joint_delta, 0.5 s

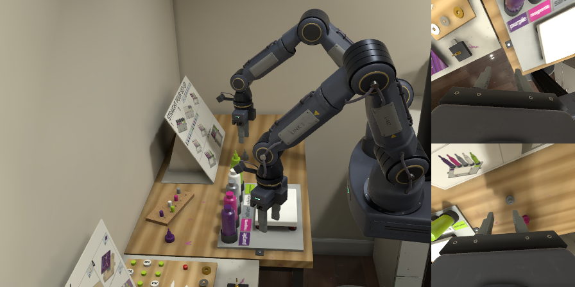R joints -18 52 -33 81 7 51 0, 556 -219 108, 0 1 -100, -13 -99 -1, 42. L joints 19 20 5 117 -32 43 -13, 382 310 143, 0 0 -100, -39 -92 0, 52. Torso joints 576. Base. Camera 226 1345 951, 24 -85 -48, -97 -24 -6

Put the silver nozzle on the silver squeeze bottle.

R569531545491469457355500 L500500500500500500501500 B500500500
